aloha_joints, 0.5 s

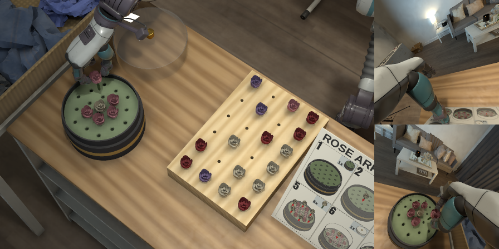R joints -7 79 70 96 62 -87 35, 560 -821 194, 1 0 -100, 72 -69 0, 15, tips 21 33 153, 23 81 155, 9 56 79. L joints 116 8 -42 89 36 -115 47, 831 -53 295, 0 0 -100, -100 0 0, 119, tips 21 13 152, 30 -130 154, 6 -130 154. Torso joints 282. Camera 1223 -335 1441, -43 -16 -89, -30 95 -3
[2.021, 0.138, -0.732, 1.551, 0.623, -2.007, 0.815, 1.00, 0.021, 0.013, 0.152, 0.030, -0.130, 0.154, 0.006, -0.130, 0.154, -0.122, 1.382, 1.221, 1.673, 1.081, -1.510, 0.604, 0.13, 0.021, 0.033, 0.153, 0.023, 0.081, 0.155, 0.009, 0.056, 0.079, 0.282]

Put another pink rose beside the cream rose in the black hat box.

[2.021, 0.138, -0.732, 1.550, 0.623, -2.007, 0.815, 1.00, 0.021, 0.013, 0.152, 0.030, -0.130, 0.154, 0.006, -0.130, 0.154, -0.138, 1.338, 1.158, 1.705, 1.055, -1.438, 0.631, 0.00, 0.023, 0.044, 0.150, 0.024, 0.070, 0.153, 0.009, 0.056, 0.079, 0.282]
